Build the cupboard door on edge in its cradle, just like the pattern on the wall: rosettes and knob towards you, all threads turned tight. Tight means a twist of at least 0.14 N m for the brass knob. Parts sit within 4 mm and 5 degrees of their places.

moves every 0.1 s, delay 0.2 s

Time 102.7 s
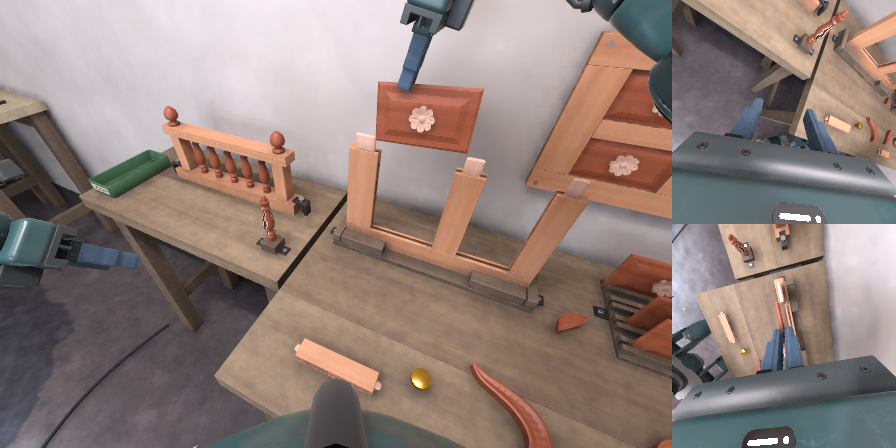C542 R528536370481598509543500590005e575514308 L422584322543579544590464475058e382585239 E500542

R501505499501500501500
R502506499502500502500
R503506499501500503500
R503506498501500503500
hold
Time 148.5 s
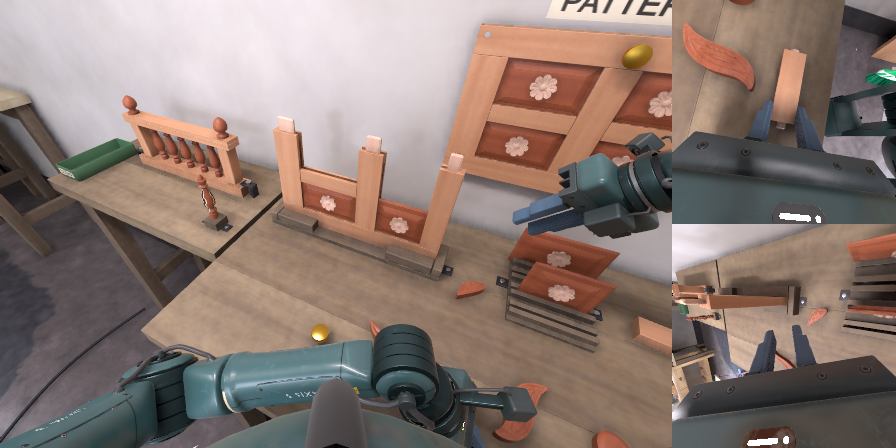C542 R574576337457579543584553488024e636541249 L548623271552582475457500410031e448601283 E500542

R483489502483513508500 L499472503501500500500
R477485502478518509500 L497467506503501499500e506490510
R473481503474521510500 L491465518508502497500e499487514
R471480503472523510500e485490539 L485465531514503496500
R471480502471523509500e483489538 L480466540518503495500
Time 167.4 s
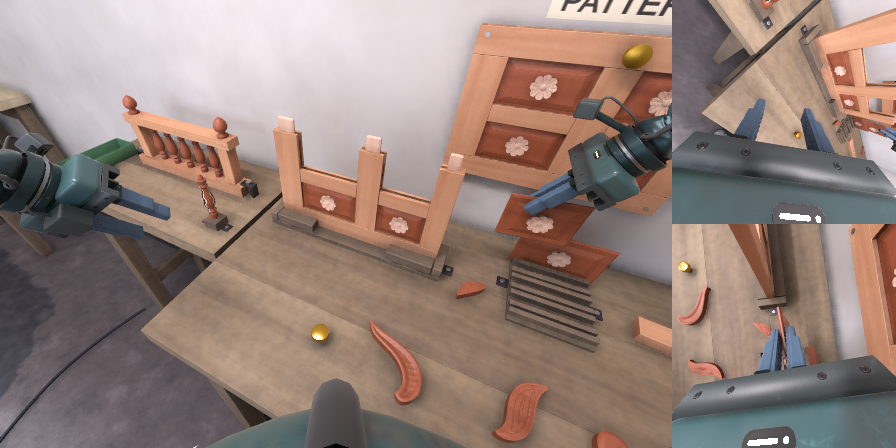C542 R580575354453584527537491592009e629537270 L430577336543579544584447513051e376570254 E500542

R458460523503500501500
R457459520502501503500e476479530
R455459516500502504500
R454459513499502505500
R452461509498502506500
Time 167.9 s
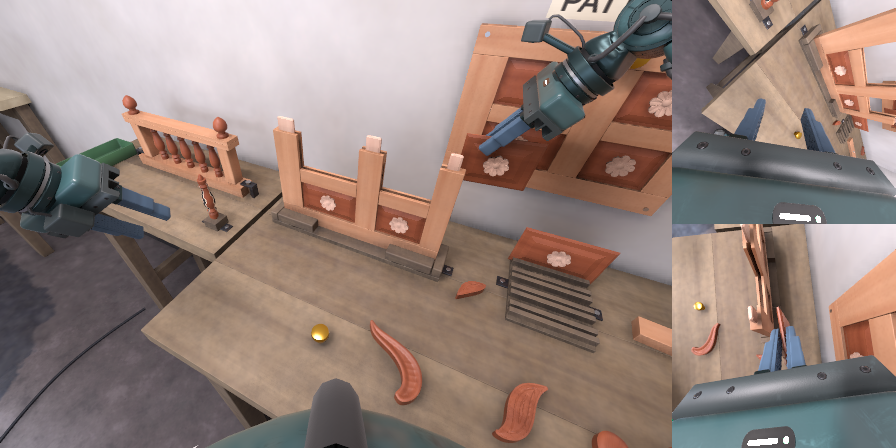C542 R558554366452582530537488592009e617527287 L430577336543579544584447513051e376570254 E500542

R451463505497502507500
R454467501495503507500
R461476498494502507500
R475493498496501505500
R489509499
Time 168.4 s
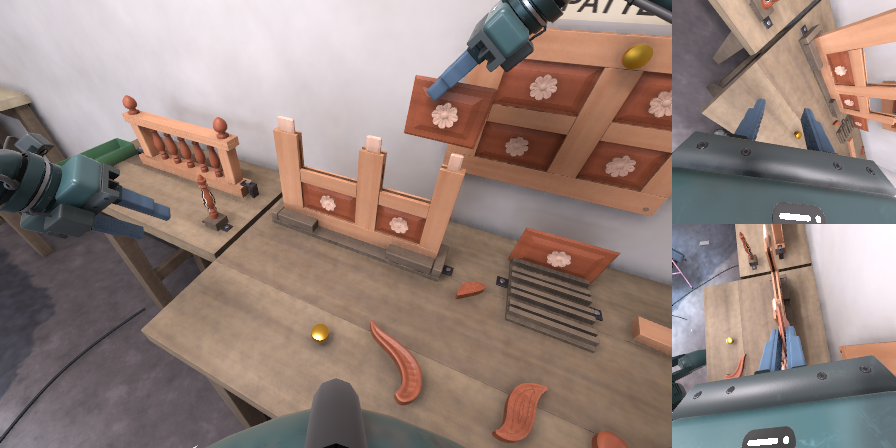C542 R534535368444579527542498591009e603520297 L430577336543579544584447513051e376570254 E500542

R498512500
hold
hold
hold
hold
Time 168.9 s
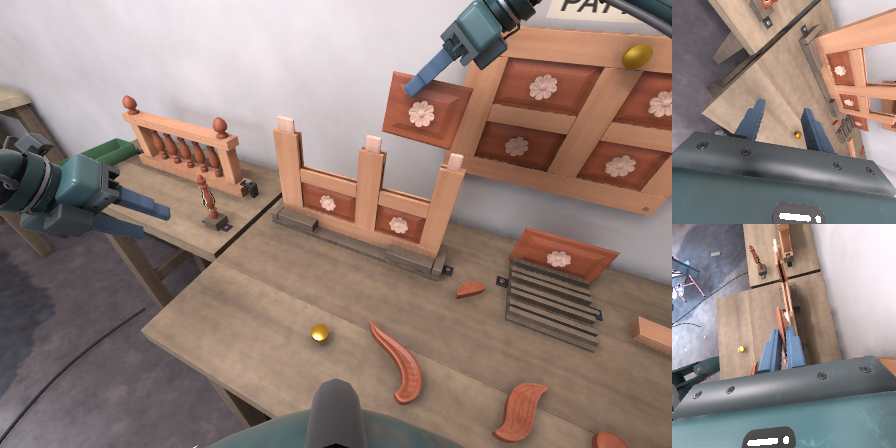C542 R529537368442577526542502591009e603521298 L430577336543579544584447513051e376570254 E500542

R500499500
R499498500499501499500
R499500500
R500504500500500500500
R501507500
R501507500
R501505499
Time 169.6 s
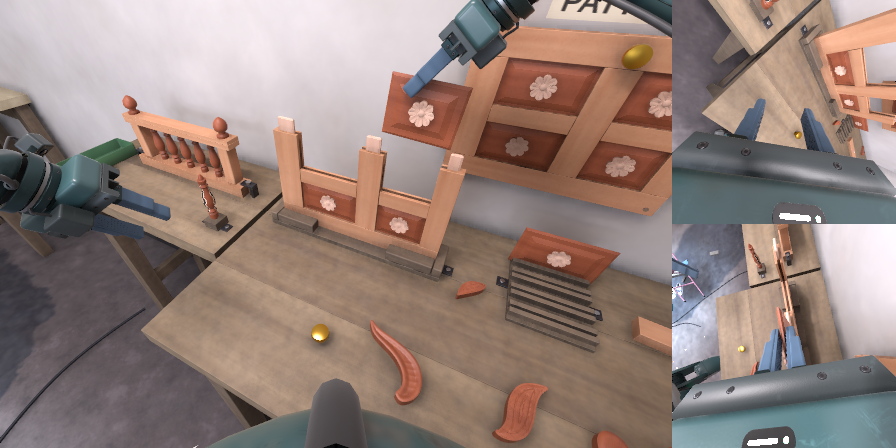C542 R529538368443578525543502590009e603521298 L430577336544579544584447513051e376570254 E500542

R502502498
R502502498
R501503499500500499500
R500504500499500499500
R499504501499500499500
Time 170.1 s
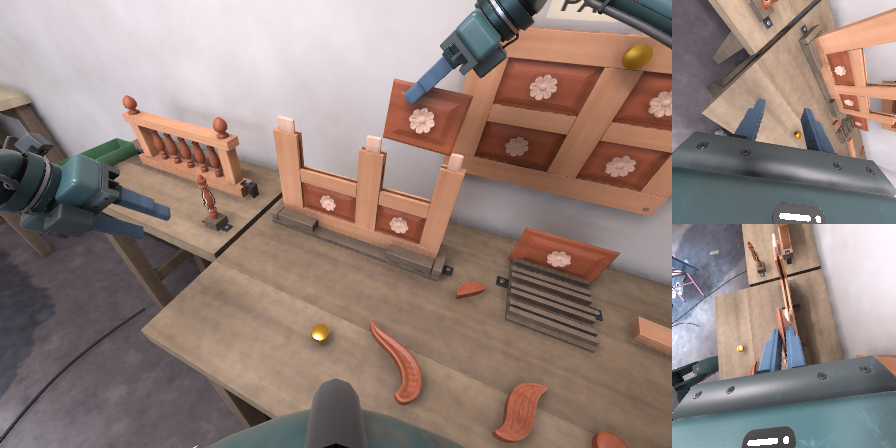C542 R530540368443578525543502590009e604522297 L430577336543579544584447513051e376570254 E500542

R499506501499500498500
R498507501499500497500
R497508501498500497500
R497507501498500497500
R498505501
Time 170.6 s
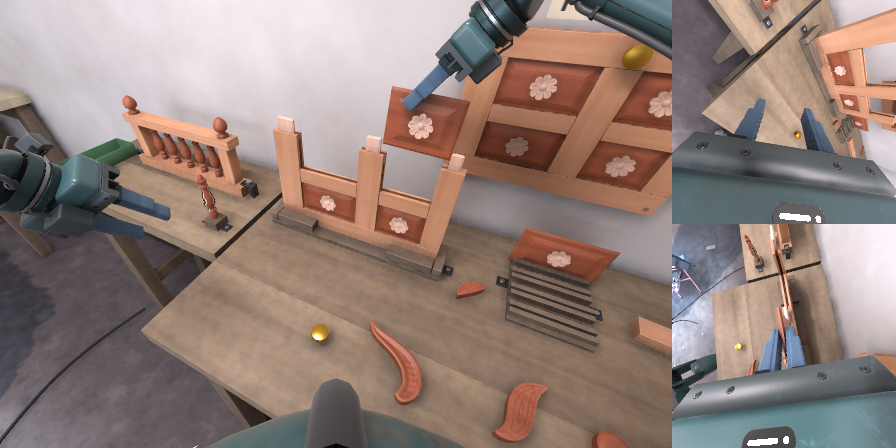C542 R529543368445580524543502590009e602522298 L430577336543579544584447513051e376570254 E500542

R499501500500500499500
R500500500
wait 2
R500501500500500499500
R500503500
R500504500
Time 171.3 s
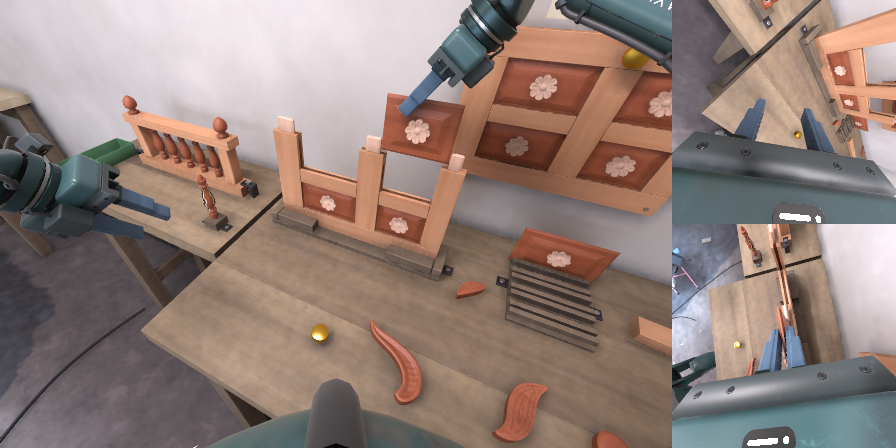C542 R529544368447582523543502590009e601522299 L430577336543579544584447513051e376570254 E500542

R500505500499500500500
R500505500
R500505500
R500505500
R500504500
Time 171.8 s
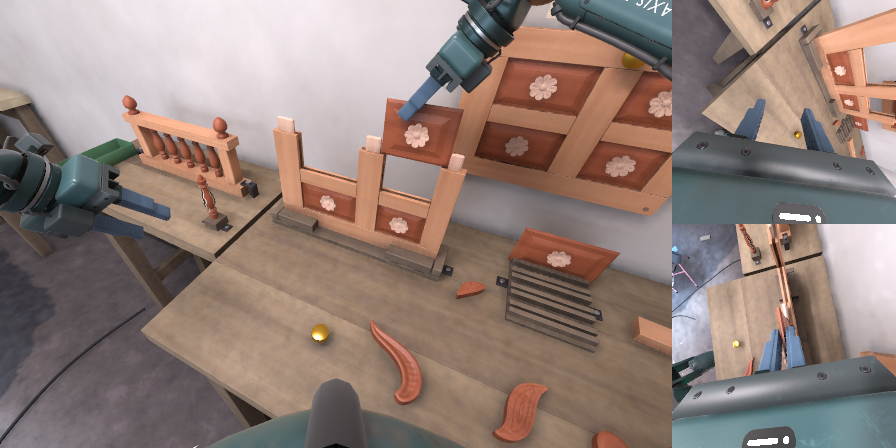C542 R529547368448583522543503590009e601523299 L430577336543579544584447513051e376570254 E500542

hold
R500501500
hold
hold
hold
R500505500
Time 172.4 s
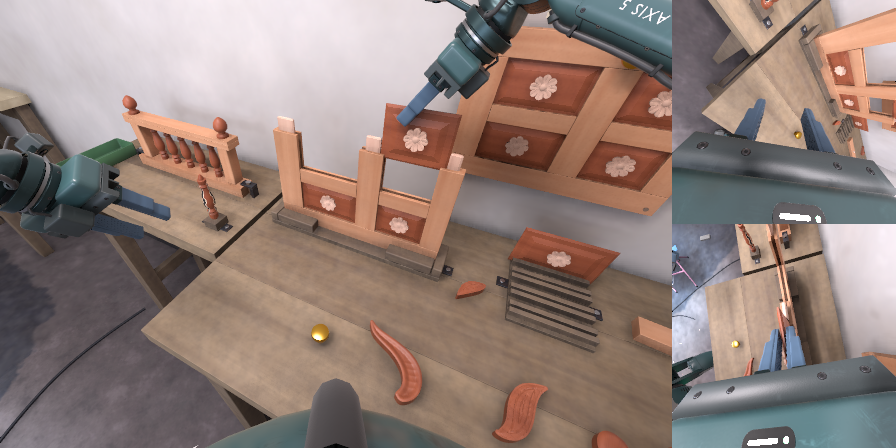C542 R529548368448583522543502590009e601524299 L430577336543579544584447513051e376570254 E500542

R500511500
R500518500e504504498
R500521500
R500523499
R500523500
R500523500
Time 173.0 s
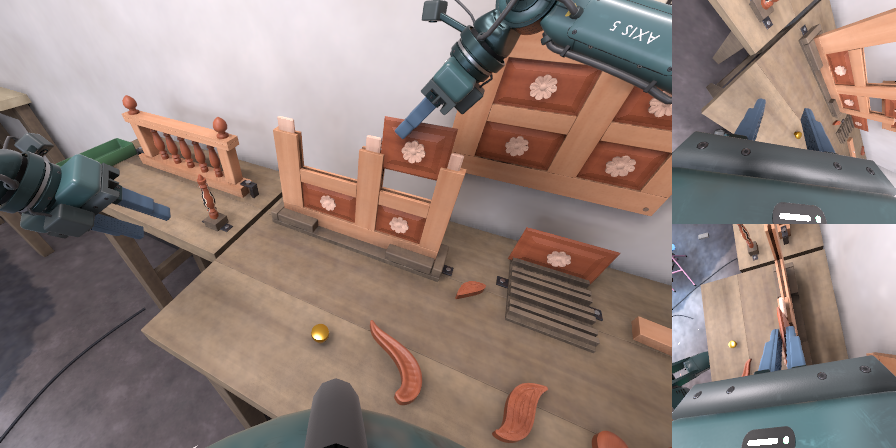C542 R528556368448582522543502590009e603527299 L430577336544579544584447513051e376570254 E500542

R500522500500500499500
R500519500
R500515499
R500509499
R500503500
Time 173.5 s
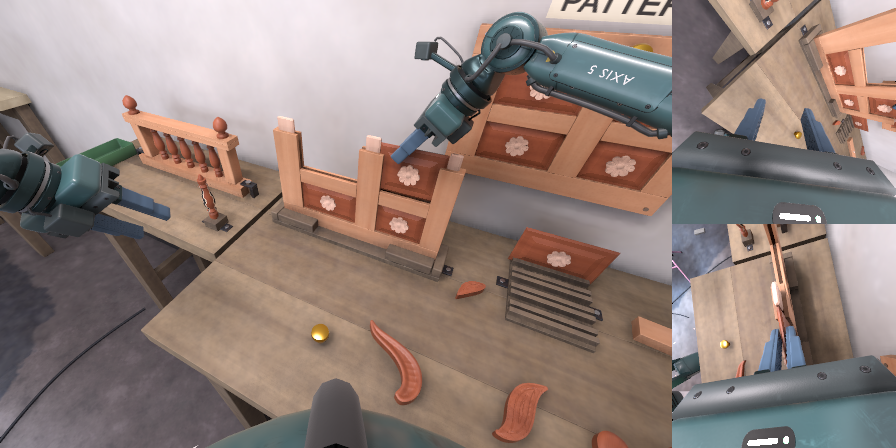C542 R528567368449583522543502590009e604531299 L430577336544579544584447513051e376570254 E500542

hold
hold
R500501500500500500516
hold
hold
hold
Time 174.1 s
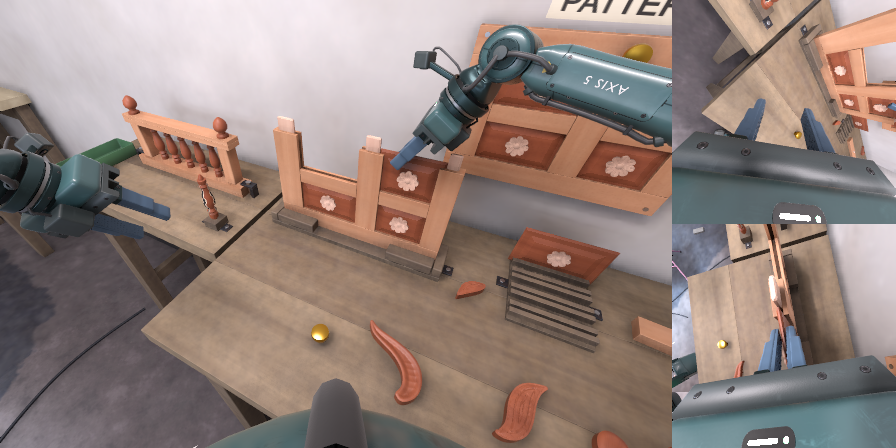C542 R528568368449583522543502590018e604532299 L430577336543579544584447513051e376570254 E500542

hold
hold
R504492498
R510484496
R516476494
R522474492500500500503
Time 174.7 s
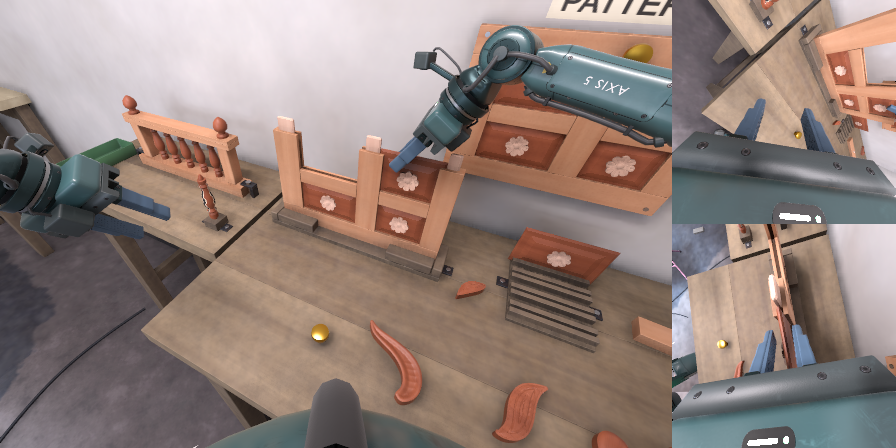C542 R530566368449583522543502590025e606530298 L430577336544579544584447513051e376570253 E500542

R531477490
R542483489501500500500
R551490489
R557495488501501499500e527501470
R559502488501501499500
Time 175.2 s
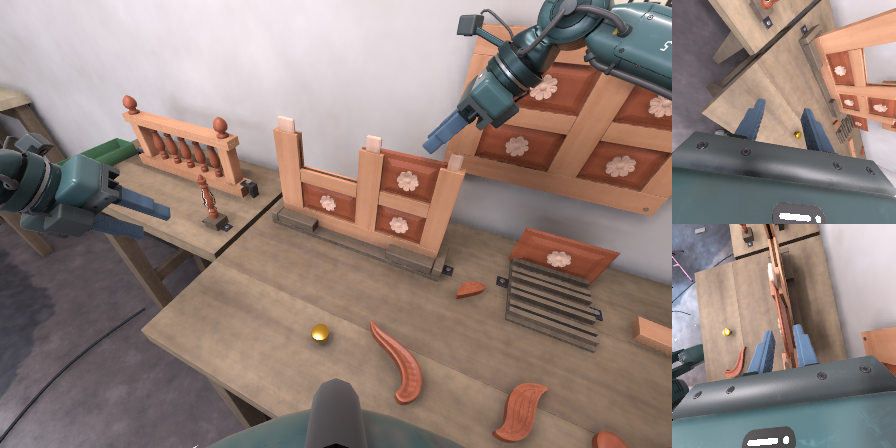C542 R545556363449583523543501590028e616529288 L430577336544579544584447513051e376570254 E500542

R559507488
R557515488501500500500
R556520488
R554526488501500499500
R552529489501500499500
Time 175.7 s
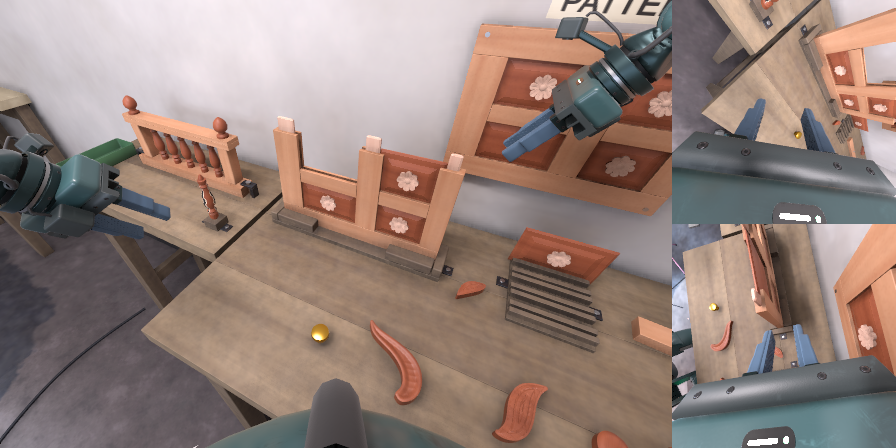C542 R576559357449582526544499590028e628534273 L430577336544579544584447513051e376570253 E500542

R549533490501500500500
R547536490501500500500
R546539490
R543540491501501499500
R534539493
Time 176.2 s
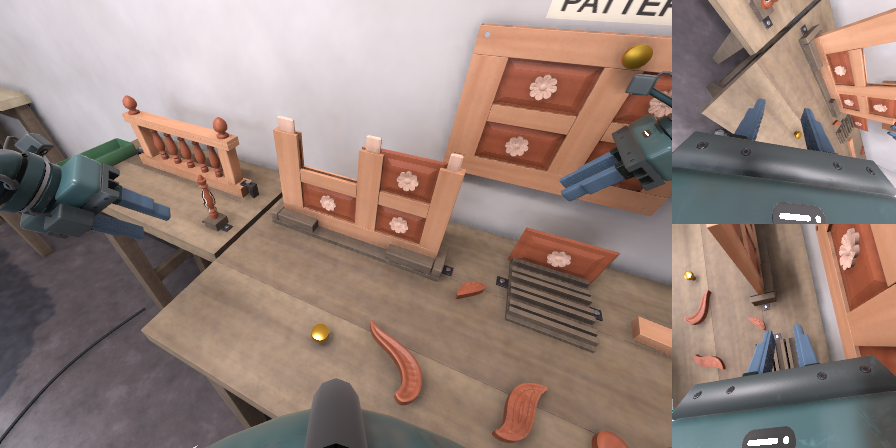C542 R602576352449582527544497590028e633540262 L430577336544579544584447513051e376570254 E500542

R523537496
R509530500
R499522503e499501504
R496512503
R498503502501500500500
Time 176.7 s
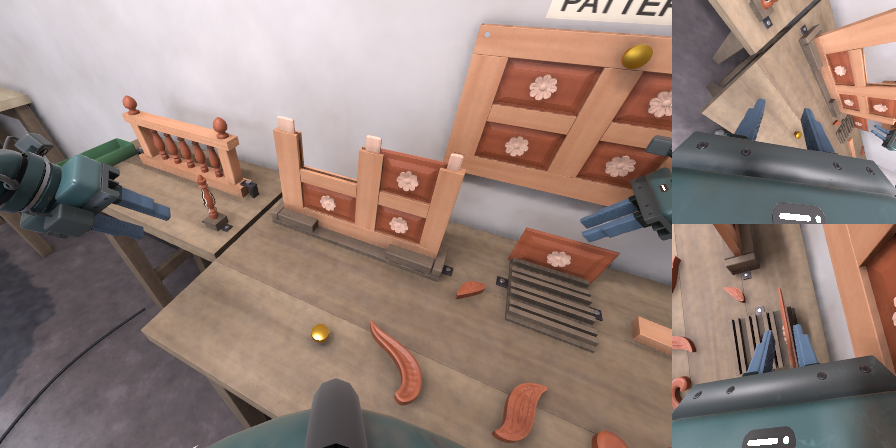C542 R614594350450582528544496590028e633543260 L430577336543579544584447513051e376570253 E500542

R499500500
hold
hold
hold
R496505502
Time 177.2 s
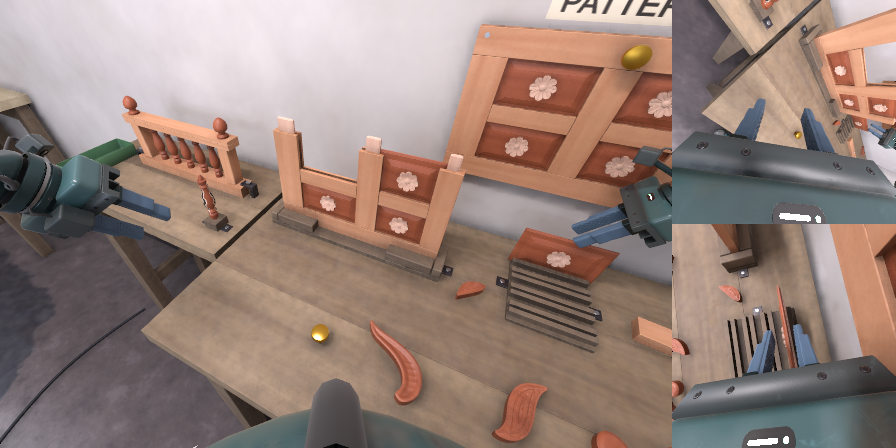C542 R613596350450582528544496590028e633543260 L430577336543579544584447513051e376570253 E500542

R492510505500500499500
R489515506
R489516506
R491516505
R492513505
R495508503
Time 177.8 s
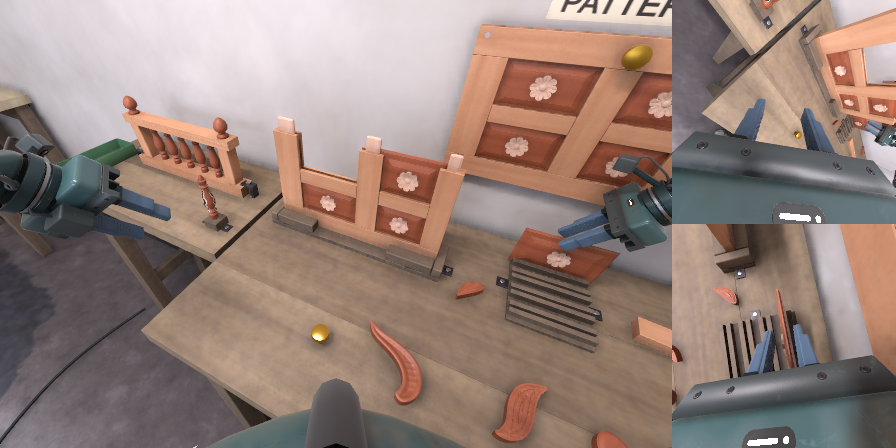C542 R609602353451582528544495590028e632545264 L430577336543579544584447513051e376570253 E500542

hold
hold
R500500500500500500473
hold
hold
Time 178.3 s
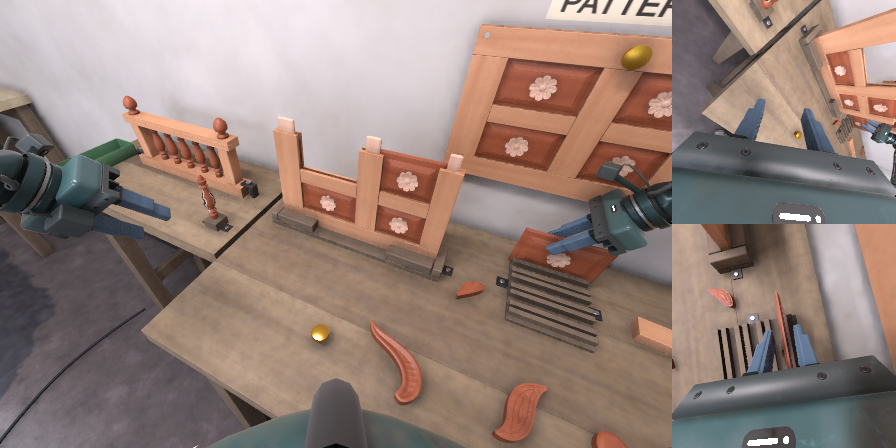C542 R607605354451582528544495590025e632545265 L430577336543579544584447513051e376570253 E500542

hold
hold
hold
hold
hold
R501491500
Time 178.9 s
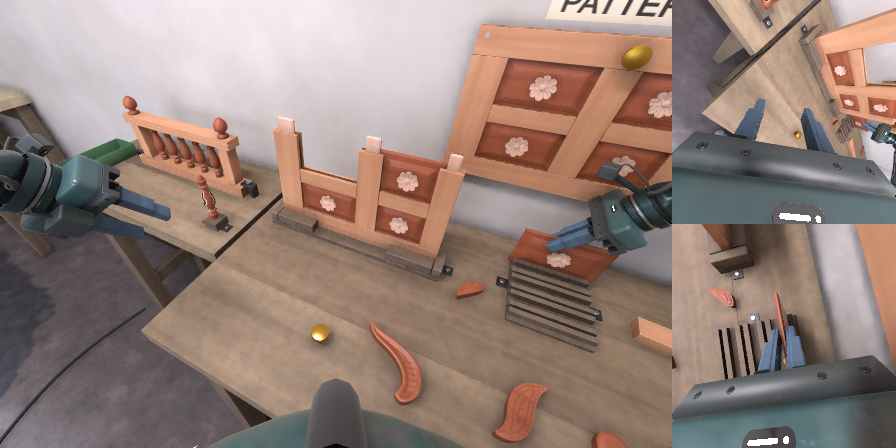C542 R607605354450582528544496590009e632545265 L430577336543579544584447513051e376570253 E500542

R501481500
R500466500
R499457497
R496454493
R495449490
R493443487
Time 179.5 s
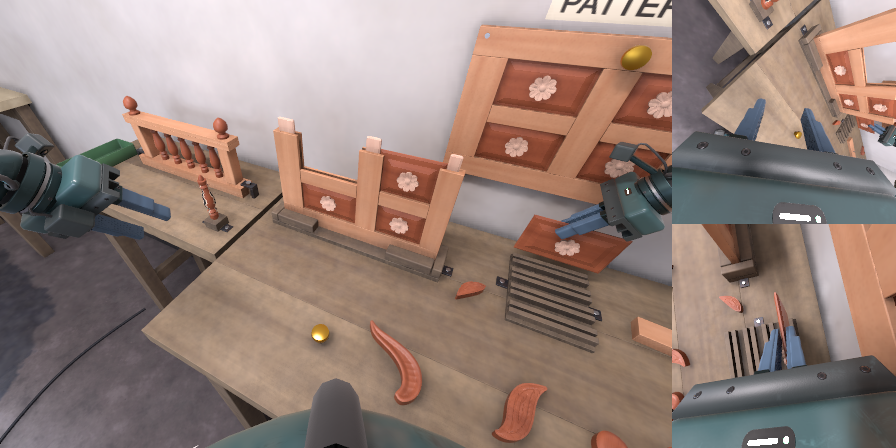C542 R607592353451582529544495590009e633542262 L430577336544579544584447513051e376570253 E500542

R492441486500499500500
R493441486
R493441487e499486498
R492441487
R492441487
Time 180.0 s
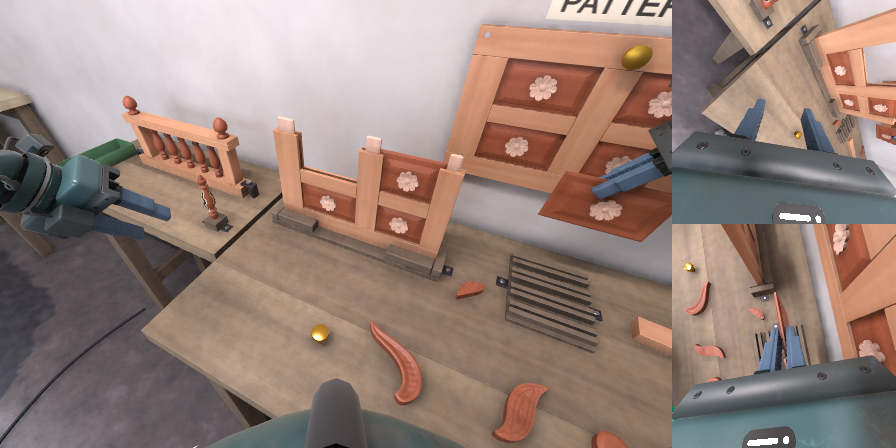C542 R604562346451582529544495590009e634536258 L430577336543579544584447513051e376570253 E500542

R493445487
R494451488
R495462491
R497474495
R498487498
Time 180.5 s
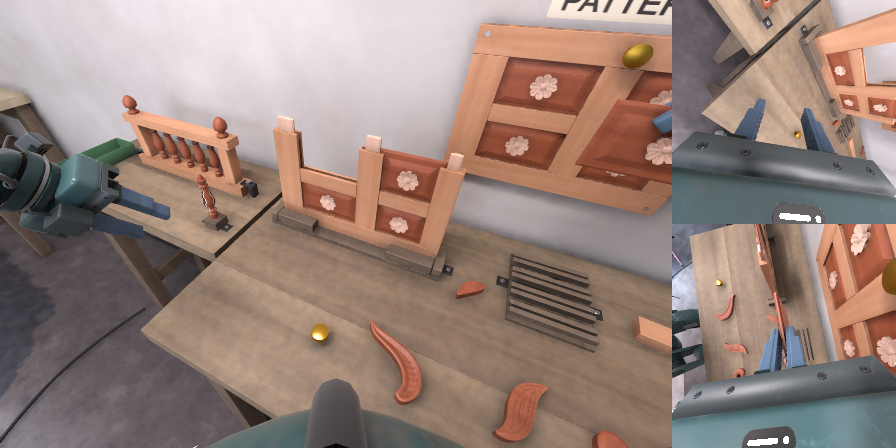C542 R600533339451582529544495590009e632529261 L430576336544579544584447513051e376570254 E500542

hold
hold
hold
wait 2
B501503497
B504509493
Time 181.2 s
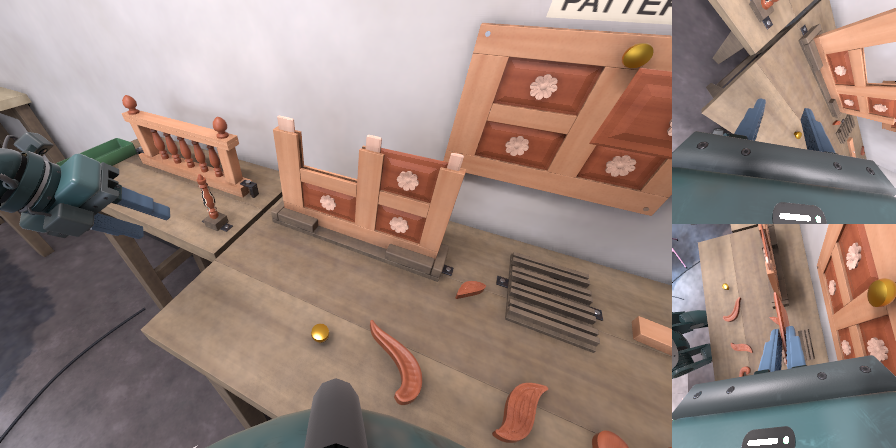C542 R599529338451582528544495590009e632528262 L430576336543579544584447513051e376570254 E500542

B506516488
B509522483
B511527478
B512530475
B513533473
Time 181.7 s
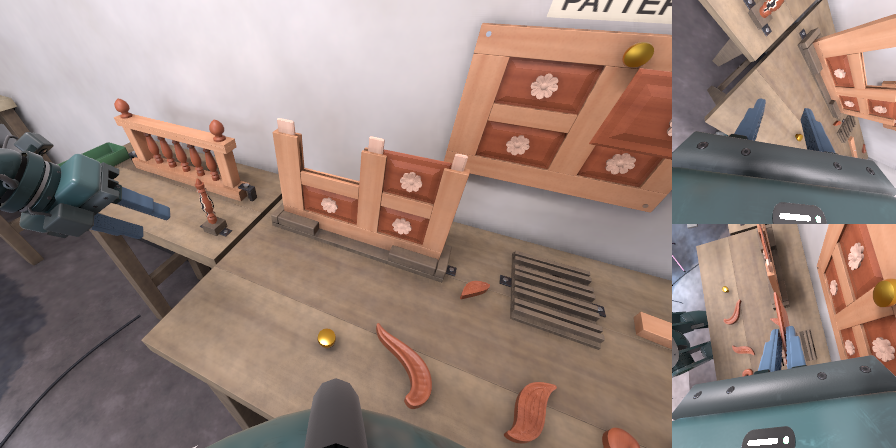C542 R599529338451582529544495590009e632528262 L430576336543579544584447513051e376570254 E500542

B514535471
B515537470
B515536470
B515534472
B513531475
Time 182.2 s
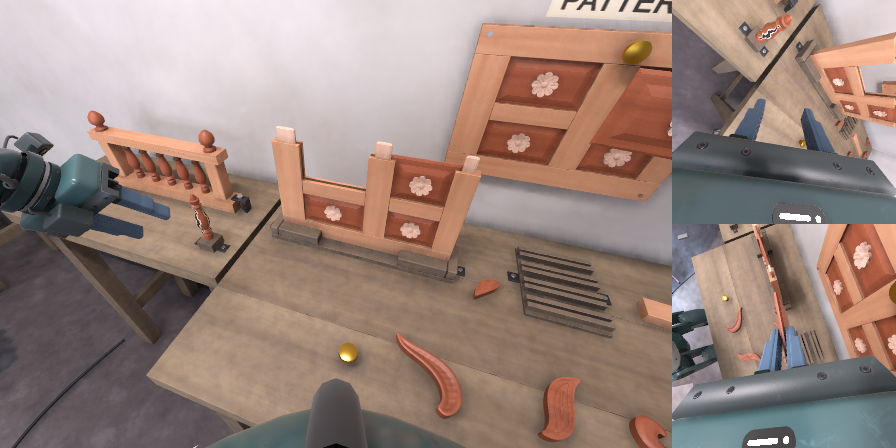C542 R599529338451582529544495590009e632528262 L430577336543579544584447513051e376570254 E500542

B511528478
B509523481
B507517486
B504510491
hold
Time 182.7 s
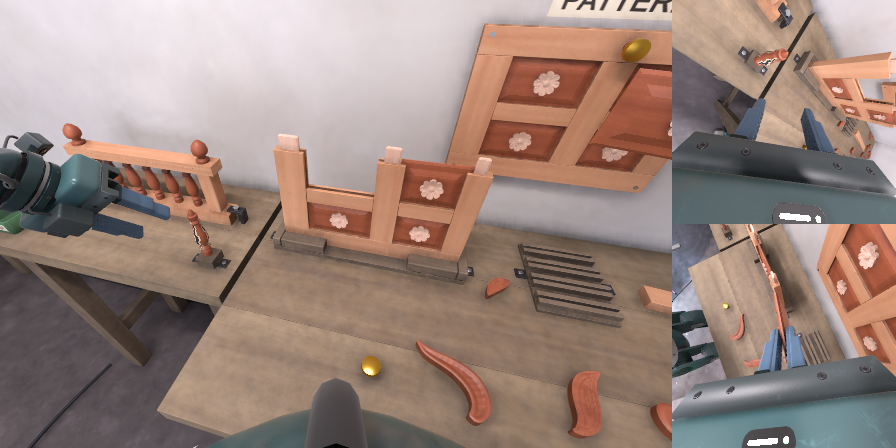C542 R599529338451582529544495590009e632528262 L430577336544579544583447513051e376570254 E500542

hold
hold
hold
hold
R494497506501500499500
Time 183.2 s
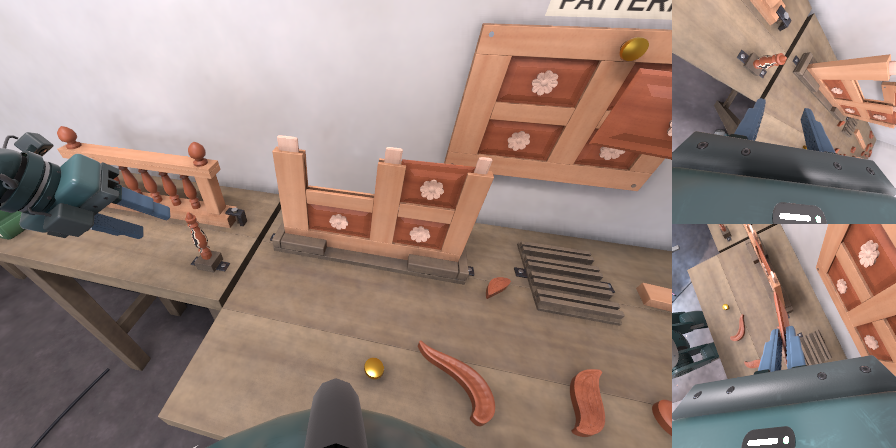C542 R599529338451582528544495590009e632528262 L430576336544579544584447513051e376570254 E500542

R487494513501499497500
R476489524502498495500
R468486531503498494500
R459485535503497495500
R453486536503497495500
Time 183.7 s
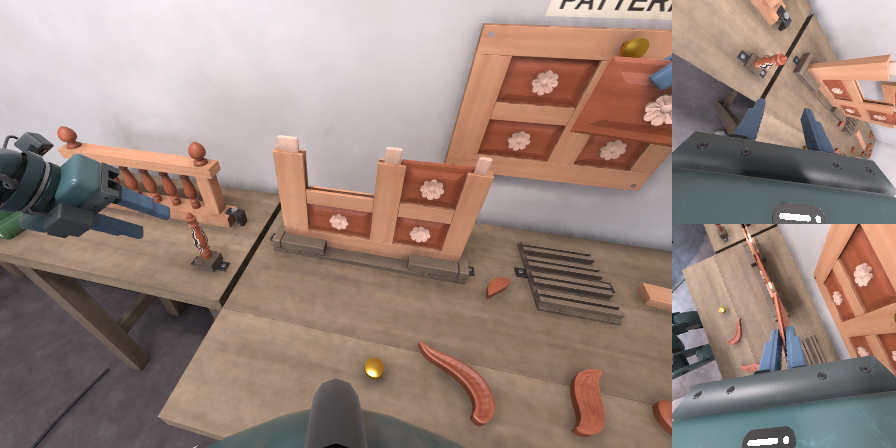C542 R591525347455584530541490591009e627523271 L430576336543579544584447513051e376570254 E500542

R449489534503497496500
R447492531503497497500
R445495527502496499500e467486528
R443498524501496500500e465487528
R441501520500496501500e465489525
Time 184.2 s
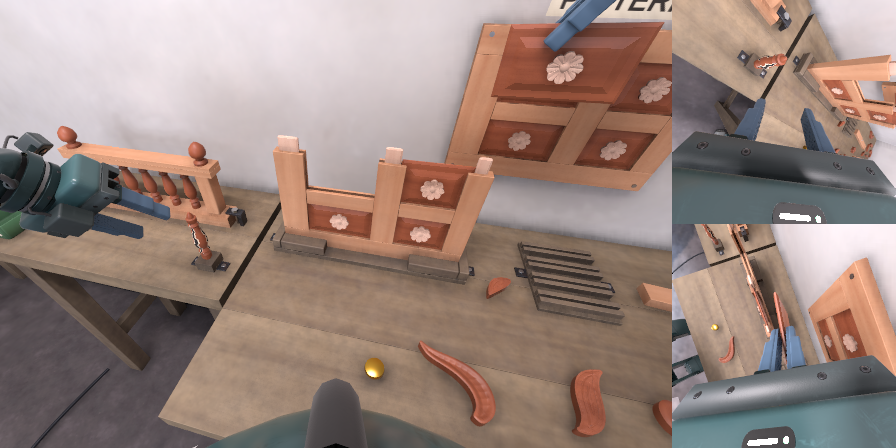C542 R564520364458586530535484592009e610515289 L430576336543579544584447513051e376570254 E500542

R439504517499496501500e463494524
R439507512498496501500
R439509509497496502500
R439511505496497503500
R439514502495497503500
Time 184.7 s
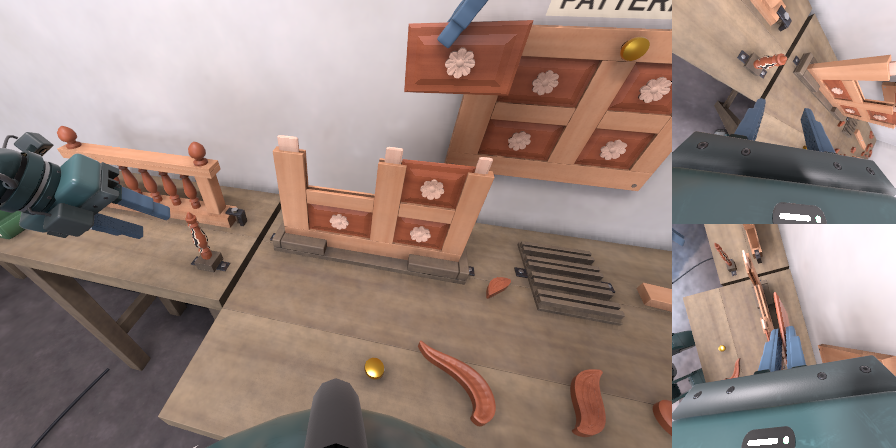C542 R533522371455586525528487595009e590511301 L430576336543579544584447513051e376570254 E500542

R439516498494496502500
R442518495494496502500
R449517493494497502500
R460517493495497502500
R476518496497498501500
